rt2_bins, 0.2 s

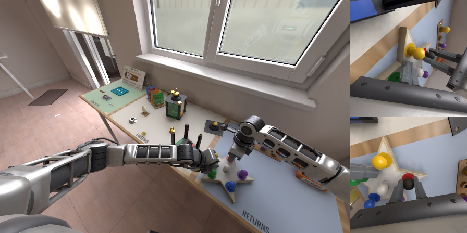R 443 -185 48, 1 0 -100, 90 -43 1, 26. L 390 -111 39, 28 -67 -69, 21 -65 73, 0. Base. Camera 119 18 555, 72 15 -68, 21 -98 0

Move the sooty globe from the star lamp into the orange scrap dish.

0 129 128 129 128 128 128 254 128 128 128 128 128 128 255 128 128 128
